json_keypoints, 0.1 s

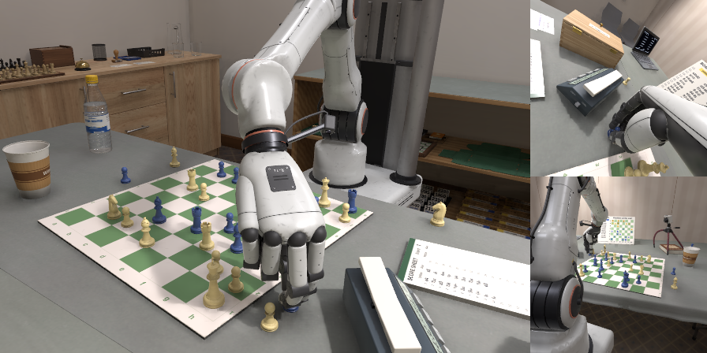R 681 286 36, -1 0 -100, 57 82 -1, 2, tips 21 55 177, 34 77 178, 9 79 178, -14 60 80, -31 59 72. Base. Camera 1100 576 415, -71 -59 -38, -64 77 2
{"arm": {"points": [682.0, 286.4, 156.0, 674.9, 276.9, 36.1, 687.4, 294.7, 35.9], "thumb": [21.1, 55.3, 176.8], "index": [34.0, 77.4, 178.5], "middle": [8.8, 79.2, 177.7], "ring": [-14.5, 60.4, 79.7], "little": [-30.9, 59.1, 72.3]}, "base": [0.0, 0.0, 0.000]}

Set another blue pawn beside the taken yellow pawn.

{"arm": {"points": [681.8, 286.4, 155.4, 674.4, 276.6, 35.5, 687.6, 295.4, 35.4], "thumb": [21.2, 54.7, 176.6], "index": [34.1, 79.0, 178.5], "middle": [8.8, 80.8, 177.8], "ring": [-14.8, 60.8, 79.4], "little": [-30.3, 59.0, 72.3]}, "base": [0.1, 0.0, 0.000]}
